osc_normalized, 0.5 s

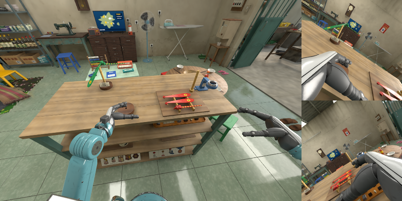R 448 -317 153, 28 94 -21, 96 -26 9, 96, tips 15 -12 123, 21 106 124, 4 106 125. L 462 161 117, 66 -68 -31, -68 -72 13, 96, tips 15 12 123, 21 -106 124, 4 -106 125. Base. Head 9 44. Camera 163 13 488, 71 11 -69, 16 -99 0

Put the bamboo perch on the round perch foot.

[0.000, 0.000, 0.000, 0.000, 0.000, 0.000, -1.00, 0.000, 0.000, 0.000, 0.000, 0.000, 0.000, 0.000, 0.000, 0.000, 0.000, 0.000, 0.000, 0.000, 0.000, 0.000, -1.00, 0.000, 0.000, 0.000, 0.000, 0.000, 0.000, 0.000, 0.000, 0.000, 0.397, -0.832, 0.229, 0.000, 0.000]
